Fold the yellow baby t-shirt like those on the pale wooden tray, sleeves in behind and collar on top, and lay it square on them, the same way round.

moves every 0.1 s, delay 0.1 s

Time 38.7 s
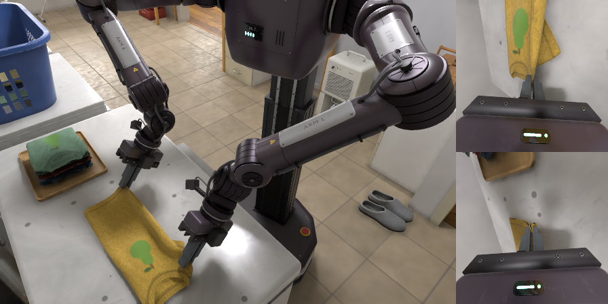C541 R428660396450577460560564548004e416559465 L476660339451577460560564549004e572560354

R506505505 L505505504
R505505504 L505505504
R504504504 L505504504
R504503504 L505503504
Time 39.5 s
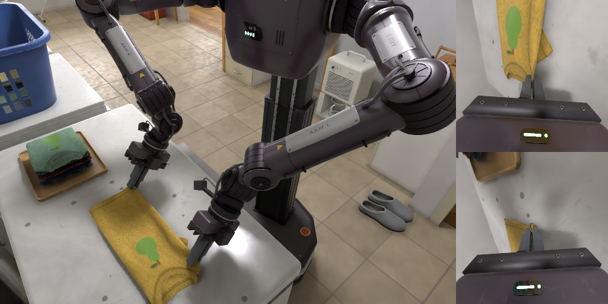C541 R432663399450577460560564548004e417561465 L479664341450577459559564548004e573562354

R504500503 L504500503
L503499502
R501499501
hold
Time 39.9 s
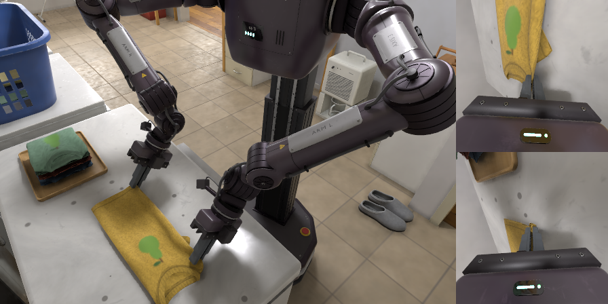C541 R433663400450577460560564548004e417562465 L480664343450577459559564548004e574562354

hold
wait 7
R499496499 L498496499500500500500
R497492497 L496492497
R495490496501500499500e500491499 L495490496501500499500
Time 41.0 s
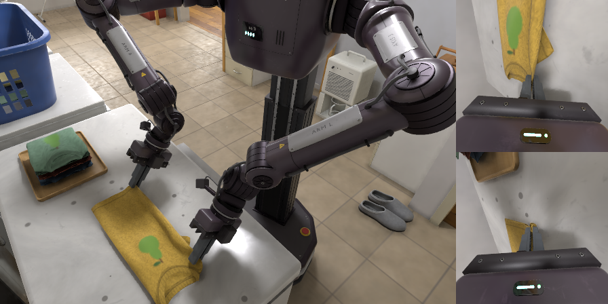C541 R432662399450577460560564548004e417561465 L479662342450577459559564548004e574561354

R494489496 L495489495501500498500
R493488495501500499500 L494487494501500498500
R493486494502500498500 L493486494502500498500
R492485494502500498500 L492486494502500498500e491492500
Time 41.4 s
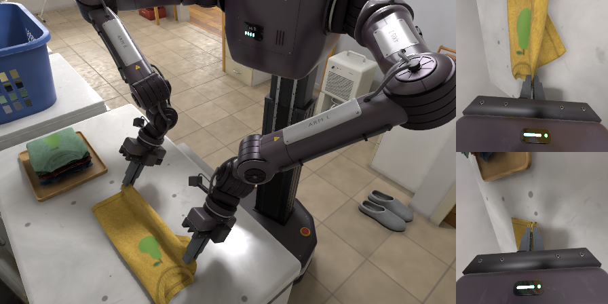C541 R429658397452578461561562549004e416558466 L477658339452579461561562550004e573559354

R492484493502500498500 L492485494501500498500e489491501
R492484493502500498500 L492484493502500497500e490492500
R492483493502500497500 L492483493502500497500e489491501
R492483493503500497500 L492483493503500497500
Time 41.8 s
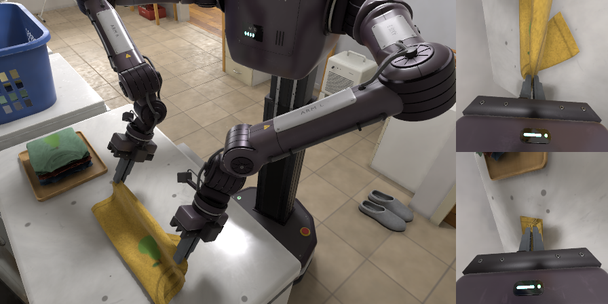C541 R425651394455582464563558551004e415554468 L473651336455582464563558552004e570556354

R491483493503500497500 L492483493503500496500
R491483493503500496500 L492483493503500496500
R492483494503500496500 L492483493503500496500
R493483494503501496500 L493483494503500496500
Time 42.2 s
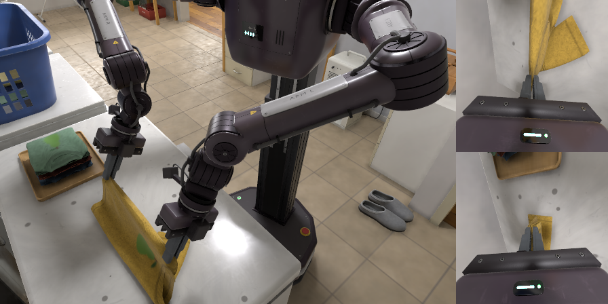C541 R421644390460586467566552554004e415550470 L469644333460586468567551554004e565551355

R494483494503500496500 L494483495503500496500
R495484495503500496500 L494483495503500496500
R495484496503500497500 L495484495503500496500
R495485496503500497500 L496486496503500496500
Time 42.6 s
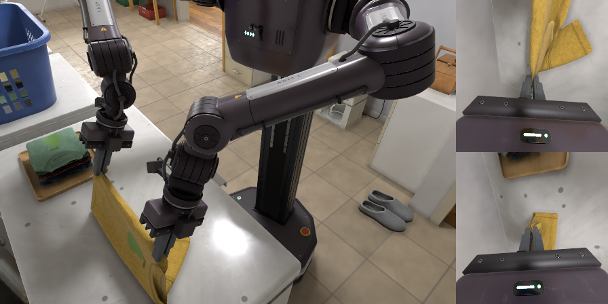C541 R418637387465589471569545556004e415547470 L466637330465590472570545556004e560548356

R496487497503500496500 L497487496503500496500
R497488497503500497500e503493494 L497488497503500497500
R498490498503500497500e503494494 L498490498502500498500
R500494499e502498495 L500494499501500498500
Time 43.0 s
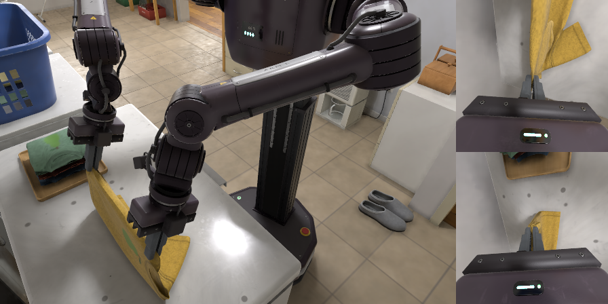C541 R416632386470592476571539558004e415544470 L464632328470592476572538558004e556545358

R501497500e501500497 L501497500
Re501500497
hold
hold
R501499501
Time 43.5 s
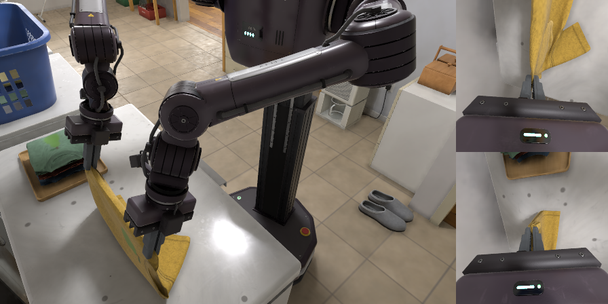C541 R416631386471593476572537559004e416543469 L463631328471593477572537558004e554545359

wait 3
R502502502499500501500 L503502502499500501500
R503505502499500502500 L504505503499500502500
R504507503499500502500 L504506503499500502500
R504506503498500502500 L504507503498500502500
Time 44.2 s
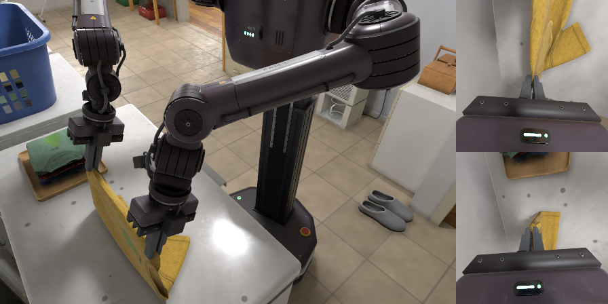C541 R416633386469592475571539558004e416543469 L464633329470592476572539558004e555545358

R505507504498500502500 L505508503498500503500
R505508504498500503500 L506509504498500503500
R506509505497500504500 L506509504497500503500
R507510506497501504500 L506509505497500504500
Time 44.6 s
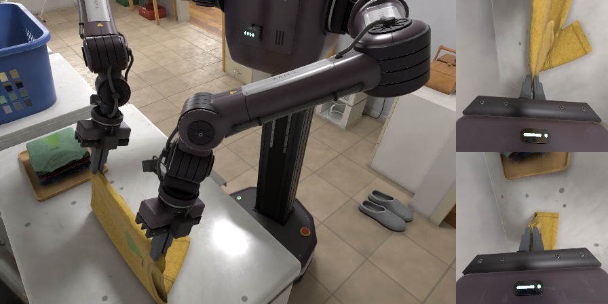C541 R418636387466590472569544557004e415545470 L466637330466590473570544557004e559547357

R507509506497501503500 L507508506497500504500e508502498
R508508507497500503500 L508509507497500504500e507502498
R509508508497500504500 L509508507497500503500e509505498
R509508508497500504500 L510508508498500503500
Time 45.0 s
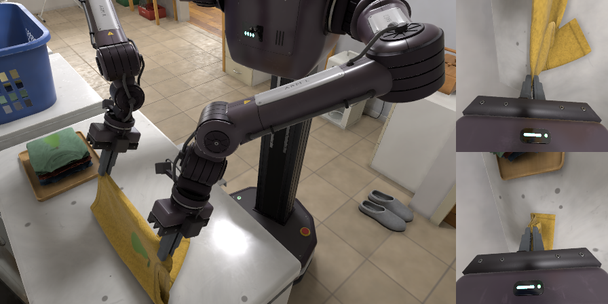C541 R421641390460586468567551554004e415548470 L469641333461586468567551554004e565549355

R510508508497500503500 L510508508498500504500
R510509509498500503500 L510509508497501504500
R510509509498500504500 L510508508497501503500
R510508508497500504500 L510509508497500503500
